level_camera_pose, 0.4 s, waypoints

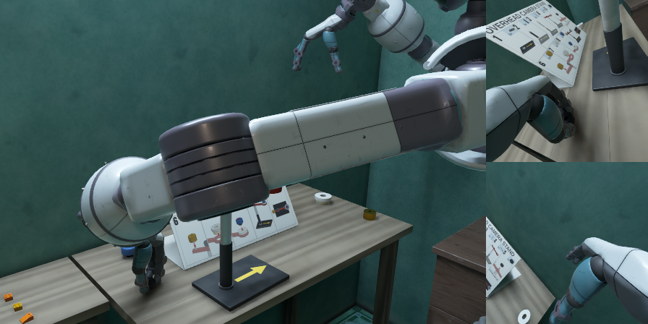R 244 160 1511, 0 100 0, -86 0 51, 119, tips 21 -14 152, 34 130 154, 9 130 155. L -217 600 946, 1 100 -1, -27 0 -96, 24, tips 22 -33 153, 34 -75 155, 8 -80 154. Camera 627, 0 31 95, 100 -1 0
R561540628500600500414500551119t500500500i500500500m500500500 L446650487501600499473500404024t500500500i500500500m500500500

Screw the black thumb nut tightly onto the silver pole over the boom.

Rm499500500 L447628487501600500481500402009t502477494i498513496m500512496
